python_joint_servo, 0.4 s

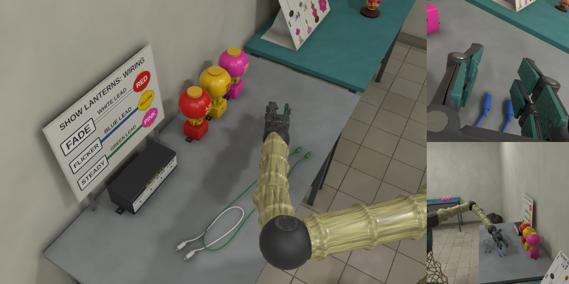R joints 93 10 -70 118 -12 0 -72, 189 -890 88, -58 -74 -34, -79 62 0, 46. Torso joints 569. Base. Camera 924 -45 1142, -32 -58 -75, -88 47 1
arm.servo_j([1.626, 0.170, -1.222, 2.063, -0.201, 0.005, -1.249])
arm.gripper.move(0.046)
torso.move(0.569)
base.move(0.000, 0.000, 0.000)

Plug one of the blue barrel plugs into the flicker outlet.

arm.servo_j([1.619, 0.174, -1.218, 2.051, -0.194, -0.021, -1.241])
